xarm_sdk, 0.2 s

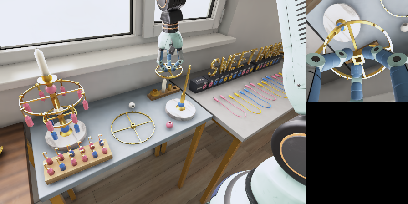R 476 -65 249, -1 -13 -99, 89 44 -7, 18, tips 0 -16 146, 15 8 147, -15 8 146. Base. Camera -16 363 574, 63 -46 -62, -54 -84 7
arm.set_servo_cartesian([476.5, -65.4, 249.4, -176.0, 6.1, 116.8])
arm.set_gripper_position(105)
arm.move_thumb(0.0, -16.0, 146.1)
arm.move_index(15.5, 7.8, 146.8)
arm.move_middle(-15.1, 7.7, 146.4)
base.move(0.0, 0.0, 0.0)

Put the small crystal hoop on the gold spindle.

arm.set_servo_cartesian([466.6, -92.3, 290.4, -177.6, 5.3, 124.2])
arm.set_gripper_position(17)
arm.move_thumb(0.0, -8.4, 142.8)
arm.move_index(3.3, 2.0, 141.1)
arm.move_middle(-3.1, 2.1, 140.8)
